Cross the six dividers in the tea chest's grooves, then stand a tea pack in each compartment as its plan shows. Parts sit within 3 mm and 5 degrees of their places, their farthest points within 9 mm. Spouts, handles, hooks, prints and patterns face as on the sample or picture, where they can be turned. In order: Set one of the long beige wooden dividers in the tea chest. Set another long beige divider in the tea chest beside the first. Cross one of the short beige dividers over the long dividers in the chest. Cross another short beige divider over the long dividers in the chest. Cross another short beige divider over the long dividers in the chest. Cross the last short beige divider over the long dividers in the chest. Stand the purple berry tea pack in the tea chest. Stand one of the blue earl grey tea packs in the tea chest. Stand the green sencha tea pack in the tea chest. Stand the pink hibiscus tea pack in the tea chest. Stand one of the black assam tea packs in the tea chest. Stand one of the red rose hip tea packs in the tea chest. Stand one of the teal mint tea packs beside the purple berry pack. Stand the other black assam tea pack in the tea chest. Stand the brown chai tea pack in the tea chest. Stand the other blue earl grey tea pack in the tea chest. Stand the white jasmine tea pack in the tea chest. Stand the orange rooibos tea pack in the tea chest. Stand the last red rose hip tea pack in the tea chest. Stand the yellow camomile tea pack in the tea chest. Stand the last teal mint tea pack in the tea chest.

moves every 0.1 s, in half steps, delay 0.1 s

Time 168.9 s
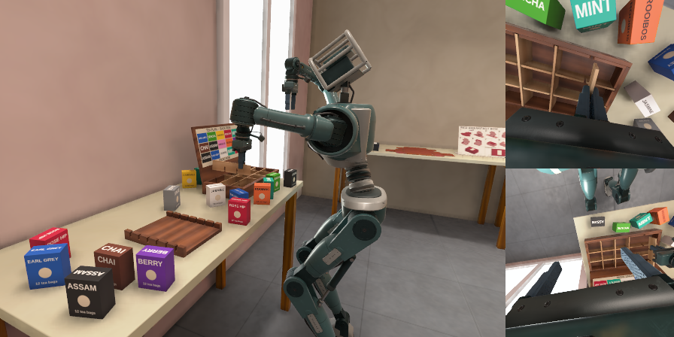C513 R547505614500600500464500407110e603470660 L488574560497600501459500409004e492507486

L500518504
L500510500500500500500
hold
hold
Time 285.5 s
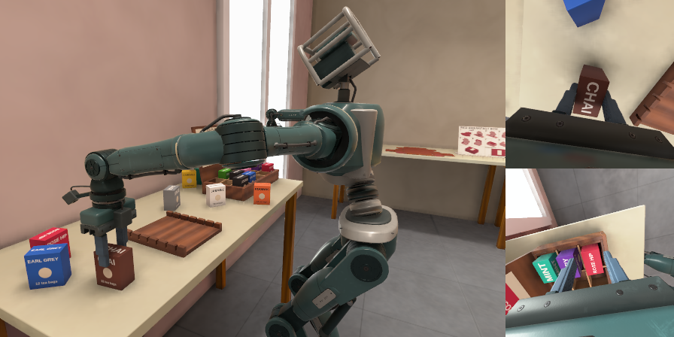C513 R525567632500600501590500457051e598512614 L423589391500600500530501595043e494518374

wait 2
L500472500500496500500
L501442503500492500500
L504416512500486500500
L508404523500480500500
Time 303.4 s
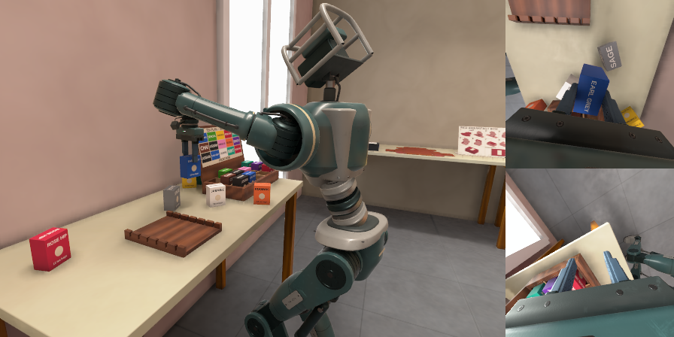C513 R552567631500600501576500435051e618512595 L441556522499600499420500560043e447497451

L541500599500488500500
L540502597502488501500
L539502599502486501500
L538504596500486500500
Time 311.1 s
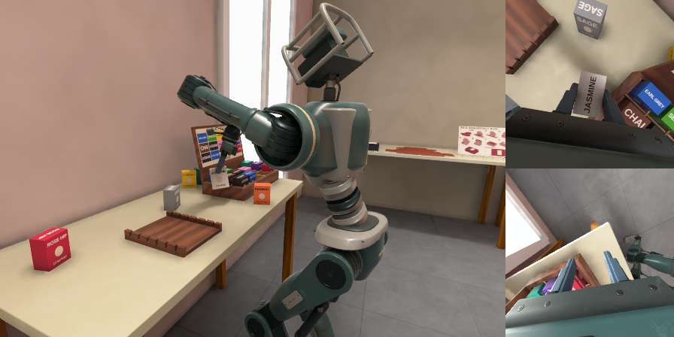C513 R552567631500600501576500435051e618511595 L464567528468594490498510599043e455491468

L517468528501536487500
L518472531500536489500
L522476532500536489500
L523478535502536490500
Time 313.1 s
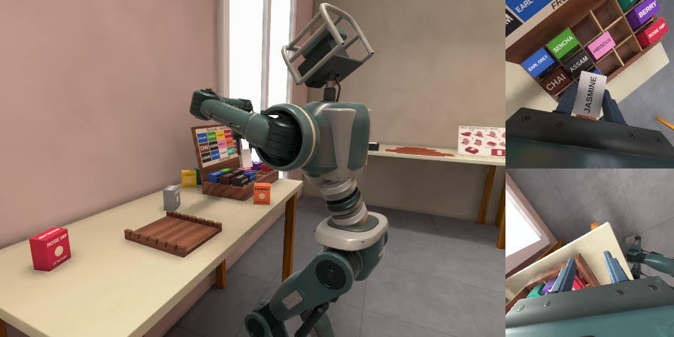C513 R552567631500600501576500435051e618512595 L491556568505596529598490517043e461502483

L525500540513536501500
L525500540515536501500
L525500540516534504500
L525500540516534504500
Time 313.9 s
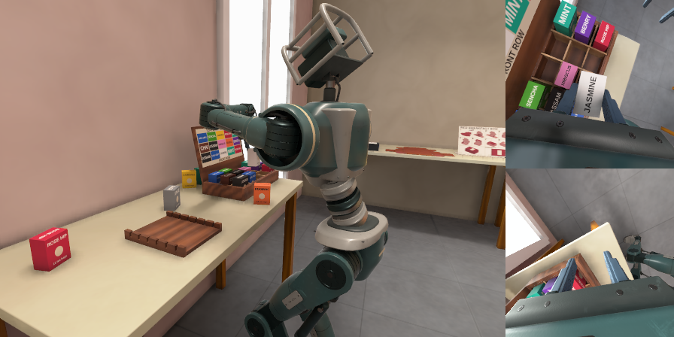C513 R552567631500600501576500435051e618512595 L502557585519588543593497464043e466511491

L514512520510518502500
L505512508
L500508500
L501506498
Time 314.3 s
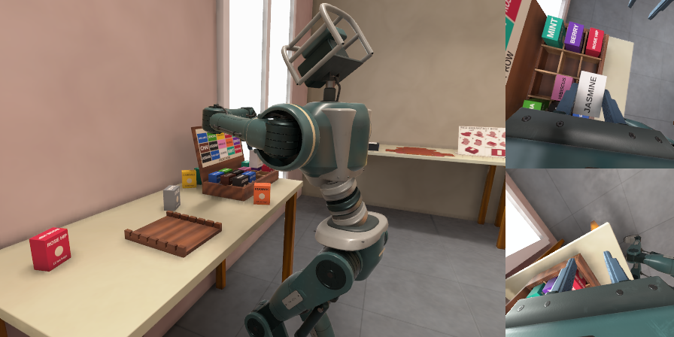C513 R552567631500600501576500435051e618512595 L504559587522587545590499456043e467514492

hold
hold
hold
L497528501501500503500
L497558501
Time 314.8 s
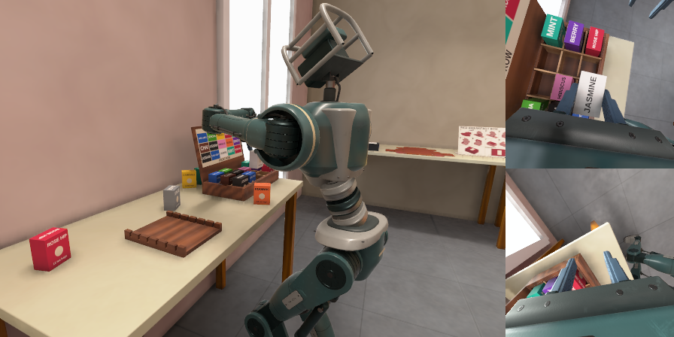C513 R552567631500600501576500435051e618512595 L504560587522587545590500457043e467515492

L497582501
L497588501500498500500
L497578501
L497558501
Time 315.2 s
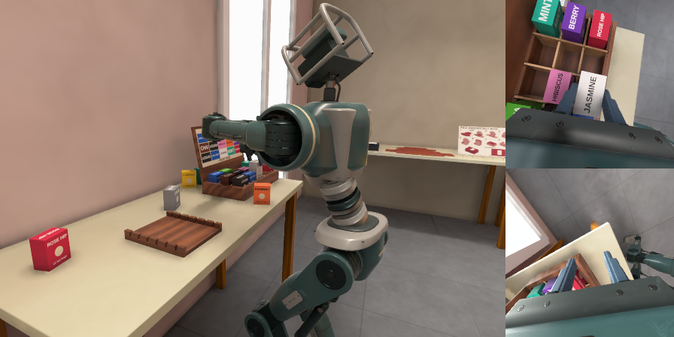C513 R552567631500600501576500435051e618512595 L503578587521587545590500457043e467524493

L500532500
hold
L502502501
L500500500
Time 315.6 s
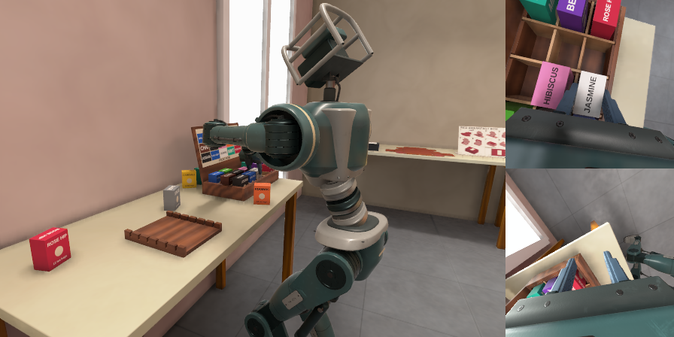C513 R552567631500600501576500435051e618512595 L503584587521587545590501457043e467526493

hold
hold
L500502500
L502504501500500500507
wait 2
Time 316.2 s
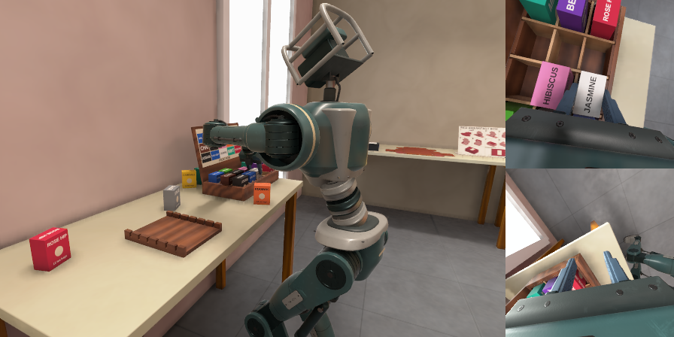C513 R552567631500600501576500435051e618512595 L504584587521587545590501457049e467526493

hold
R499498497500498500509 L500494500
R492492477500486500500 L500472500
R482486457500472500500 L497444497
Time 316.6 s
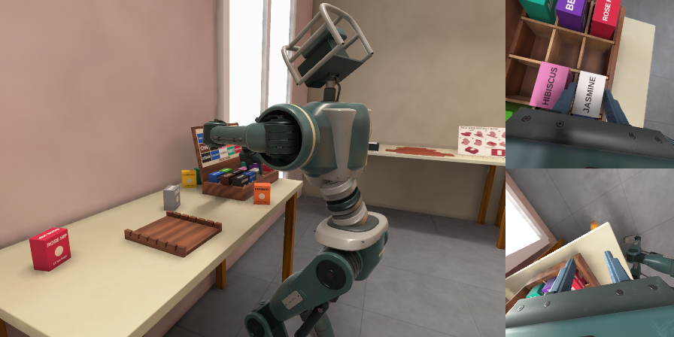C513 R551566629500600501578500438060e619511595 L504582588521587545590500457050e467525493

R478486445500464500500 L488426480497500503500
R476490439500462500500 L474424462492500505500e479442477
R474494439500462500500 L458444441490500505500
R473498436498462499500e490490503 L444466423490500505500
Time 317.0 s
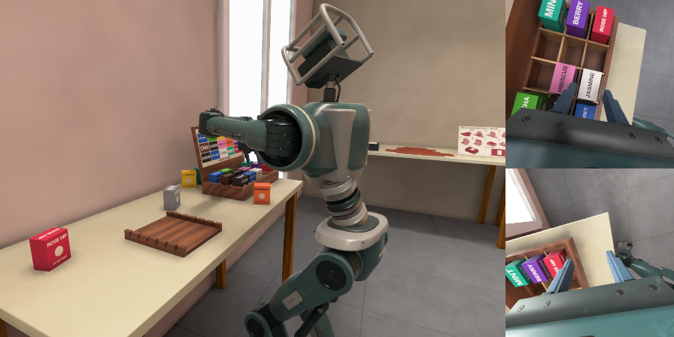C513 R546564617500600501592500462060e618511595 L498567580518589541590501457050e462515488

R473498436498462499500e486484503 L439484414490500505500
R473500436500462500500 L438494412487500506500
R475500437500462500500 L436500409487500506500
R474500439498462499500 L436500411488500504500
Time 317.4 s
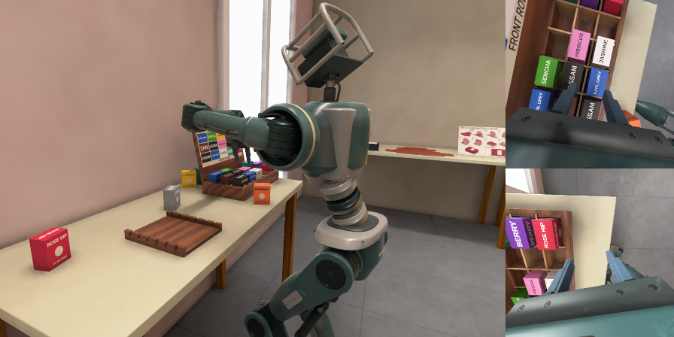C513 R540564603500600502599500489060e615509596 L485565561514593534590502457050e452511473

R475500437498462499500 L436502411488500504500
R475500437500462500500 L438502412487500506500
R474500439500462500500 L438502412487500506500
R474500439500462500500 L436502411487500506500
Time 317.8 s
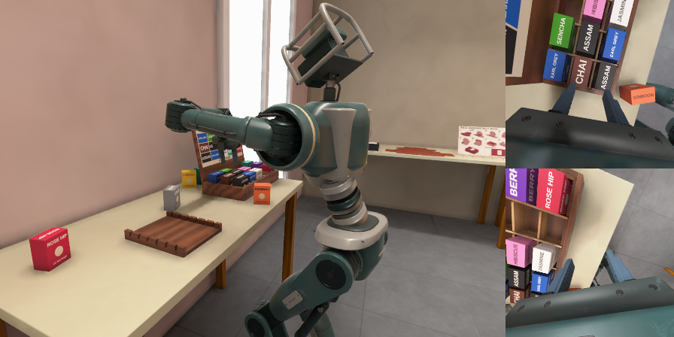C513 R534564590501600501598499518060e609507597 L471565542511596526590501457050e445510456

R475500437498462499500 L436502411487500506500
R475500437498462499500e461480502 L438500412487500506500
R474500439500462500500 L438500412488500504500
R474500439500462500500 L436502411488500504500e497496424
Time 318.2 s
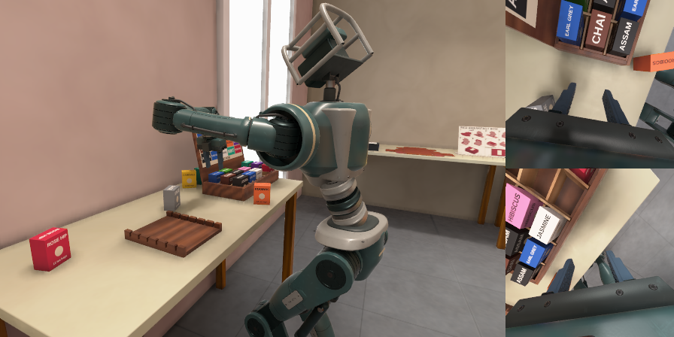C513 R529564576501600502589499545060e600503598 L457565523507598518590501457050e442510440

R475500437498462499500 L436502411489500506500
R475500437497462501500 L436500411489500506500
R475500437499462502500 L436502411487500506500
R474500439500464500500 L438502412487500506500
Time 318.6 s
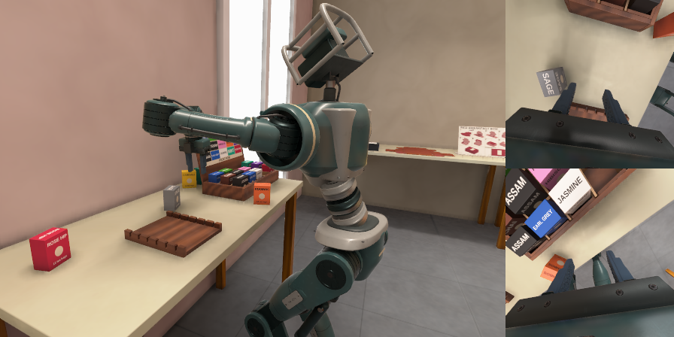C513 R523564563500600501573499568060e589501597 L443565504503599510590501457050e442510424

R474500439500464500500 L439504414487500506500
R474502439498462499500 L445508421490500505500
R474506439498462499500 L457512439492500503500e511502461
R474508439500462500500 L469514458492500503500
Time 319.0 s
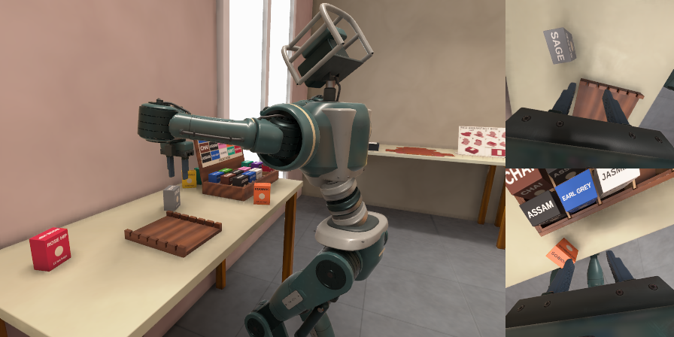C513 R517564549501600501551499586060e575499595 L432567487500600502590501457050e445511413

R476512439500462500500e436492477 L484510481
R475516441498464499500
R476526446498464499500
R479536453499464502500 L500500500
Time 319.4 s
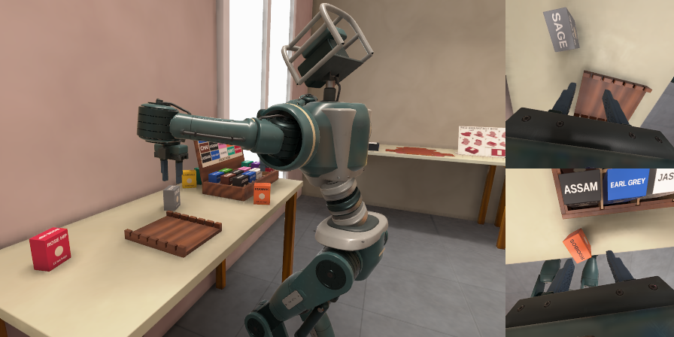C513 R512568536501600501525499597060e561499590 L430568485499600500590501457050e445512412

R488542470499470502500
R494542483500478500500
R498528495500488500500
R500514500
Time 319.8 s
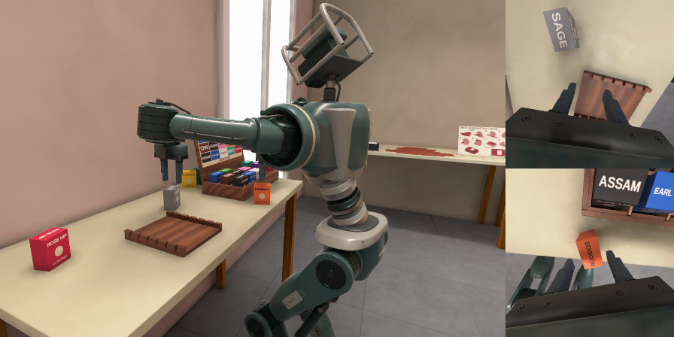C513 R510576532501600501508499600060e555504589 L430568485499600500590501457050e445512412

hold
hold
hold
R502516501499500502500
R503532503499498504500
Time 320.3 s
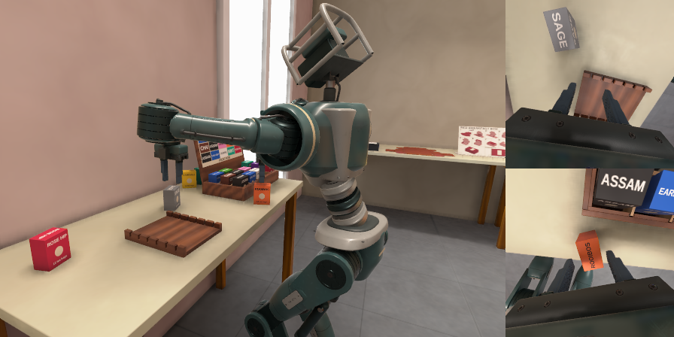C513 R510577532500600501508499600060e555505589 L430568485499600500590501457050e445512412

R503540503
R499538502
R500530500
R500518500
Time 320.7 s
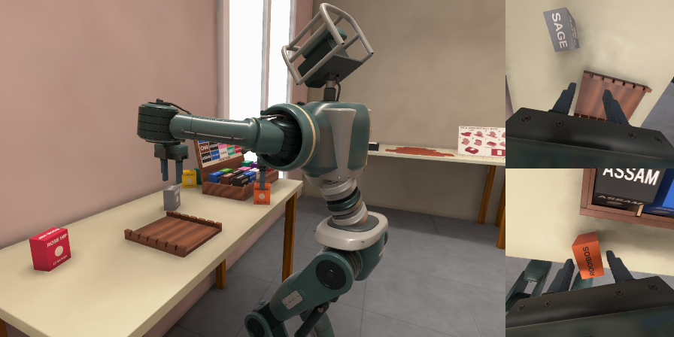C513 R510585533499600501507500600060e555509590 L430568485499600500590501457050e445512412

R500510500
hold
hold
R500498500500500500482
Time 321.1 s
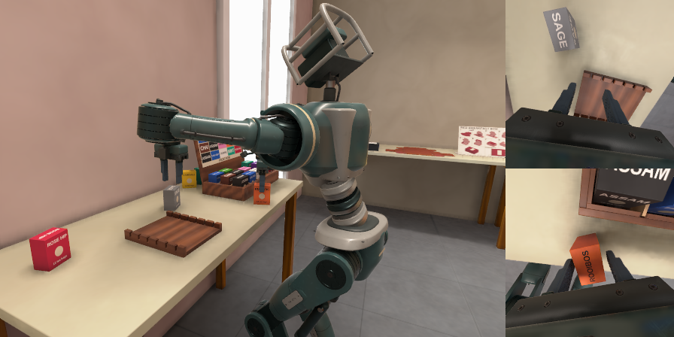C513 R510587533499600501507499600060e554510590 L430568485499600500590501457050e445512412

hold
hold
hold
hold
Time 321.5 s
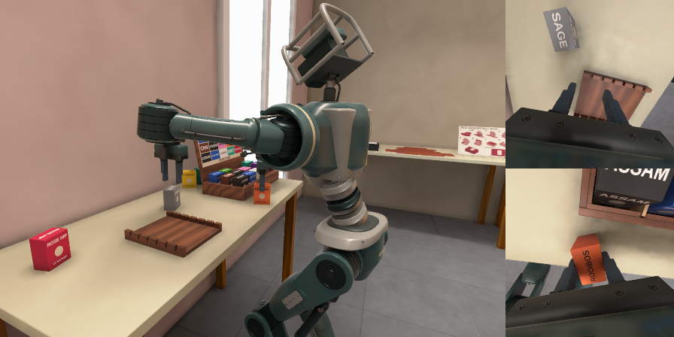C513 R510587533499600501507499600043e554510590 L430568485499600500590501457050e445512412

hold
R500478500500504500500
R499454502500512500500e511466500
R499442504500522500500
R499438508500532500500
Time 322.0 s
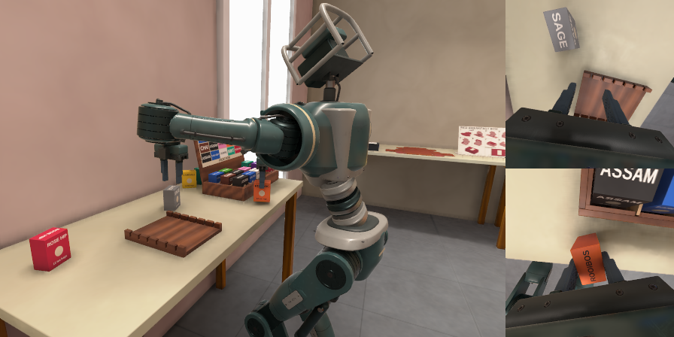C513 R510581533499600501513500599043e556505590 L430568485499600500590501457050e445512412

R497440514500536500500
R497440520500536500500
R496444528500536500500
R493450536500536500500
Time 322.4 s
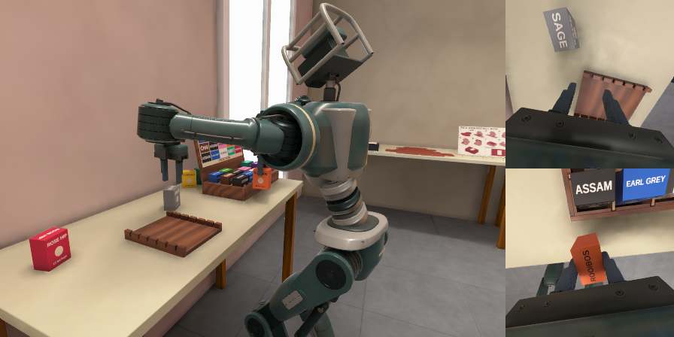C513 R510568536499600501538500593043e562498590 L430568485499600500590501457050e445512412

R491456546500538500500
R491464550500536500500
R490472554500536500500
R489480558500536500500
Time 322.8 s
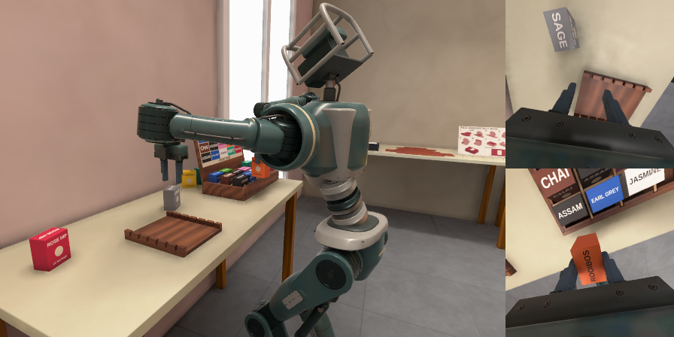C513 R508559546498600501562500579043e569496592 L430568485499600500590501457050e445512412

R490486560500538500500
R490492560500536500500
R489496562500536500500
R489498562500536500500e518498505
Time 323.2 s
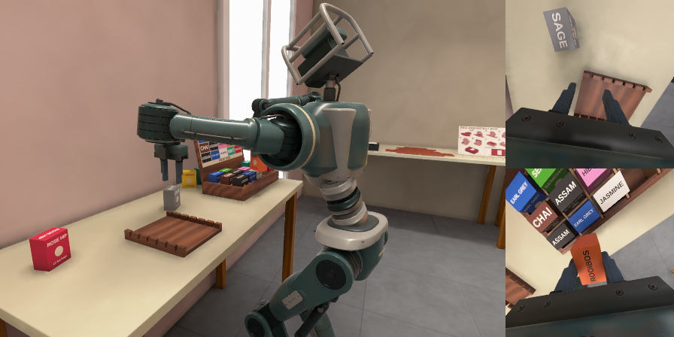C513 R506556559499600501581501559043e574496594 L430568485499600500590501457050e445512412

R489500562500536500500
R489498562500536500500
R489500562500536500500 L500500500
R488500564500538500500
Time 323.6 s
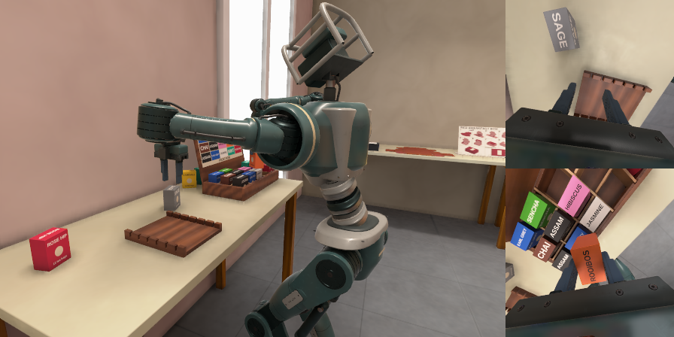C513 R504555573499600500594501534043e577497595 L430568485499600500590501457050e445511412

R489500562500536500500
R489500562500536500500
R489502562500536500500
R489502562500538500500
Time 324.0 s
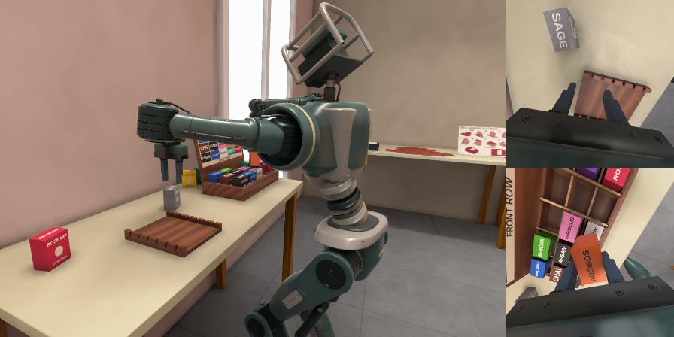C513 R501556586499600500600501508043e577498595 L430568485499600500590501457050e445511412

R489502562502536501500
R489502562502536501500
R489504562500536500500
R490506560500536500500
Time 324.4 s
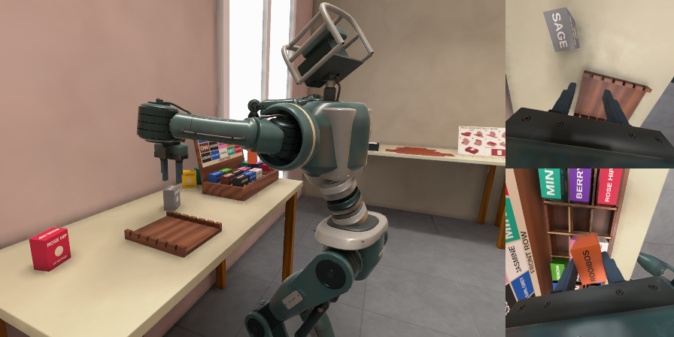C513 R499556600499600501598501480043e575500595 L430568485499600500590501457050e445511412

R490510554500534500500
R491512546502530501500
R494514528502516501500
R498514512
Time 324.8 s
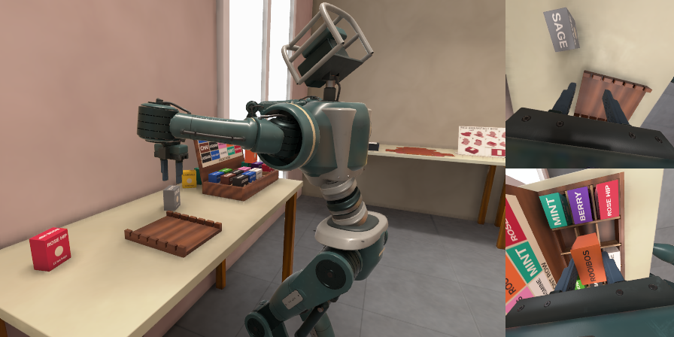C513 R498558611499600501591501458043e572502595 L430568485499600500590501457050e445511412

R501508503500500500500
R503504499
R501502498
hold
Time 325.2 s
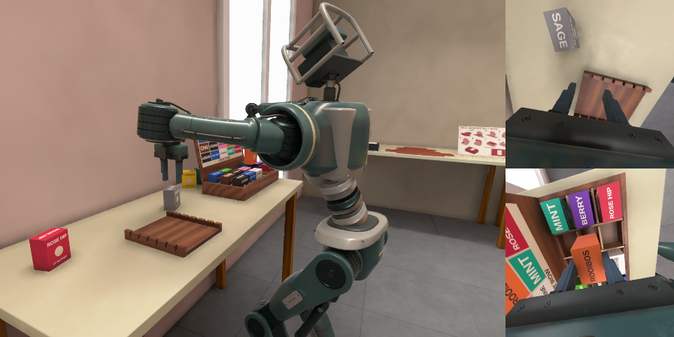C513 R498560611499600501590501457043e572502595 L430568485499600500590501457050e445511412

hold
R503526503
R505556504
R505582504501500498500e496526505
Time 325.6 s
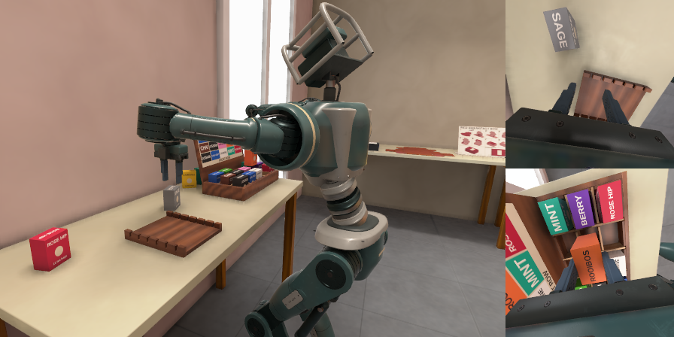C513 R498566612499600501590501457043e572505596 L430568485499600500590501457050e445511412

R501588503
R500576500
R500552500
R500530500
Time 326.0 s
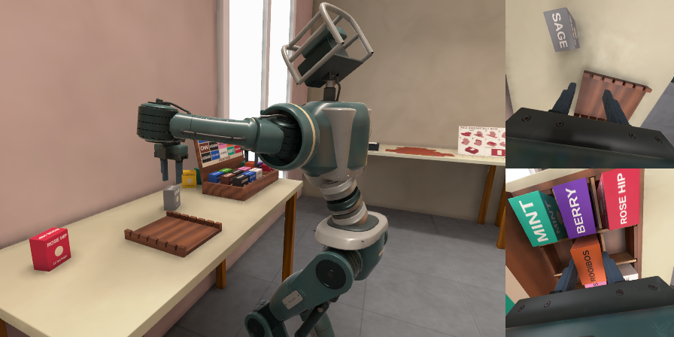C513 R498582612500600501591500458043e571511597 L430568485499600500590501457050e445511412

R500512500
hold
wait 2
R500500500
R500502500500502500508
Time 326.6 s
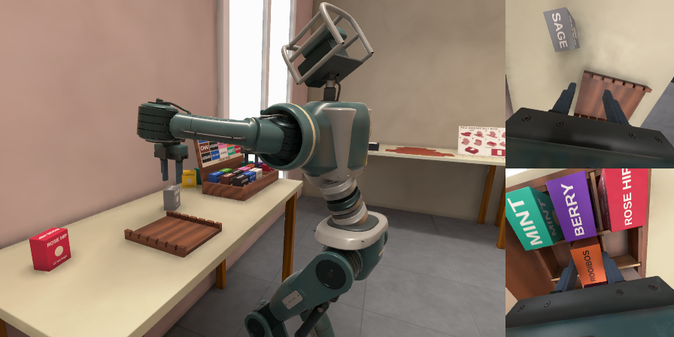C513 R498583612500600501591501457043e570511597 L430568485499600500590501457050e445511412

R502504501
hold
R500500500
R500494500 L499498497500496500509
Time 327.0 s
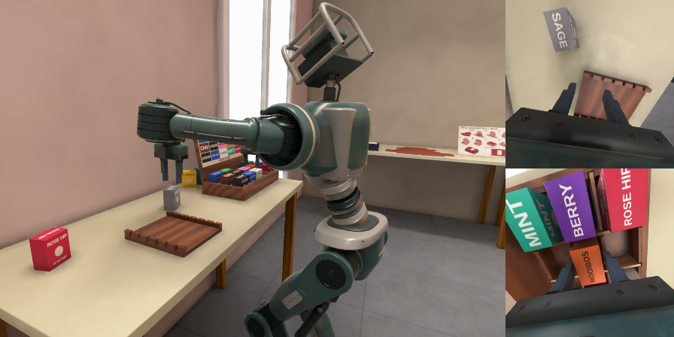C513 R499584612500600501590501457051e571512597 L430568485499600500590501457050e445511412

R500470500 L492494488500484500500
R500448500 L484488481500472500500
R498458499 L489490485500478500500
hold
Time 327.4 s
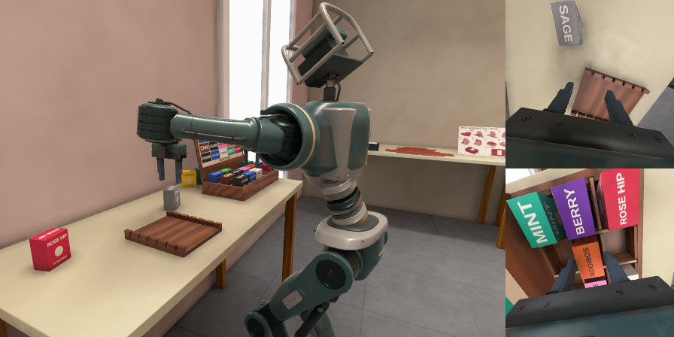C513 R498576612500600501590501457051e571508596 L427567482499600500595501469059e446511410

L500500500
hold
hold
hold
hold
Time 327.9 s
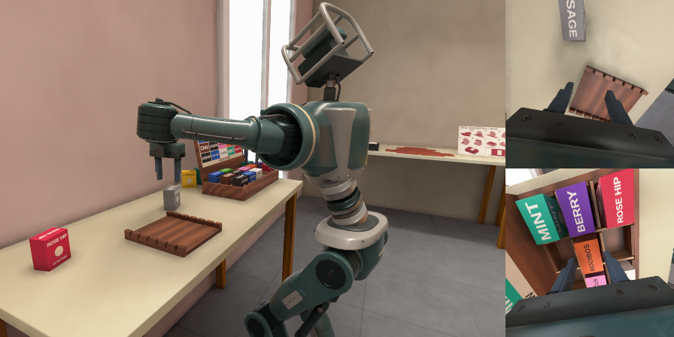C513 R498576612500600501590501457051e571508596 L427567482499600500595501470059e446511410

R515462495 L490498488497484501500
R535428486 L480496475497468501500
R563432475 L476494467497460501500
R586464465 L476496467497460501500
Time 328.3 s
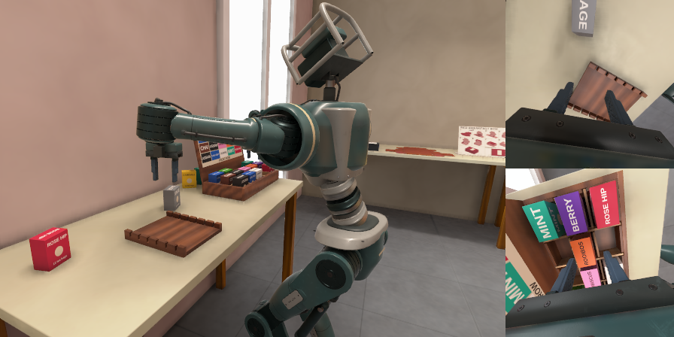C513 R506565609500600502590501457051e580503597 L424566477499600498599501489059e446512408

R596490462e599490506 L477498470497460501500
R591502464 L478498468497460501500
R571512472 L476498467497462501500
R548518482 L475498469499462504500
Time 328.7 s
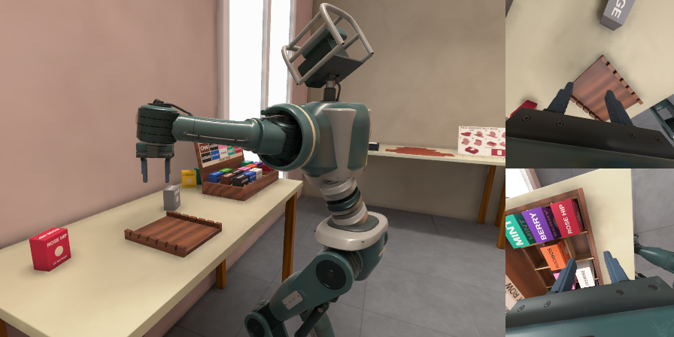C513 R524565602499600502590501457051e599503598 L419565471499600496598502518059e448512404

R523516490 L475500469499462504500
R508506497 L475500469497462503500
L475500469497462501500
L476500467499462502500
